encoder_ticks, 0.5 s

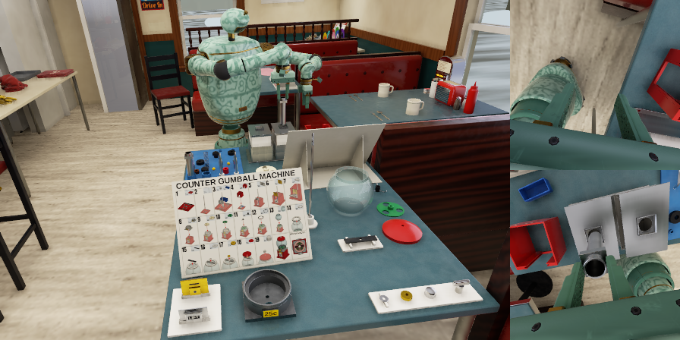R joints 100 7 -77 72 -139 129 48, 534 -7 304, 0 0 -100, -48 -88 0, 30. L joints 74 60 -70 122 118 -117 -20, 414 265 178, 0 0 -100, 87 -49 0, 56. Torso joints 303. Base. Camera 1827 -1095 778, -73 51 -46, 59 81 -4
3190,2123,1168,2863,470,3512,2590,30,2890,2727,1251,3435,3389,716,1815,56,303,0,0,2048

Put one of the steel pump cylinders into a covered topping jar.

3176,2122,1166,2862,465,3500,2602,1,2890,2728,1251,3435,3389,717,1815,56,303,0,0,2048
